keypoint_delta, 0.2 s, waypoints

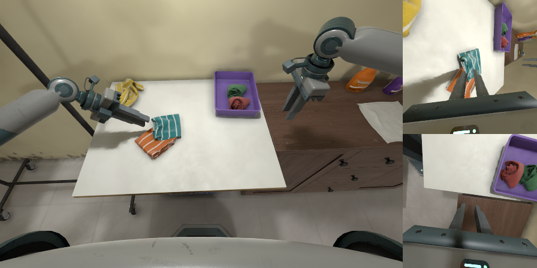R 307 476 412, 0 100 -1, -3 1 100, 29. L -222 543 424, 71 70 11, 69 -72 10, 23. Base. Head 0 56. Camera 1444, 0 83 56, 100 0 0

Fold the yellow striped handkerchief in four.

R501500500498500500499500500 L486444510457548494435534491 B500501500 E501499
